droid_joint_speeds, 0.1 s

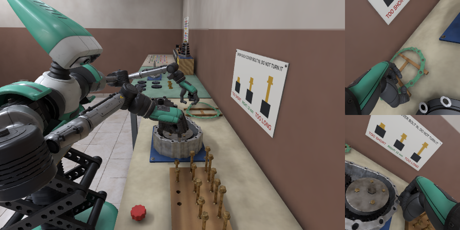R joints 122 64 -94 137 46 -73 83, 535 -134 97, 34 9 -94, 94 -2 34, 0, tips 21 44 80, 17 47 124, 6 43 74, -10 40 66, -22 39 60. L joints 82 67 -52 94 79 -69 4, 622 334 38, -2 0 -100, -94 33 2, 12, tips 17 -28 106, 17 -67 107, 6 -44 75, -10 -40 66, -21 -39 60. Torso joints 116. Base. Camera 485 -762 429, 4 92 -38, 100 -4 1

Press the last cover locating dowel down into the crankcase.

[0.00, 0.01, 0.00, 0.01, 0.00, 0.00, 0.00, 1.00, 0.000, 0.000, 0.000, 0.000, 0.000, 0.000, 0.000, 0.000, 0.000, 0.000, 0.000, 0.000, 0.000, 0.000, 0.000, 0.00, 0.00, 0.00, 0.00, 0.00, 0.00, 0.00, 0.87, 0.000, 0.000, 0.000, 0.000, 0.000, 0.000, 0.000, 0.000, 0.000, 0.000, 0.000, 0.000, 0.000, 0.000, 0.000, -0.001, 0.000, 0.000, 0.00]
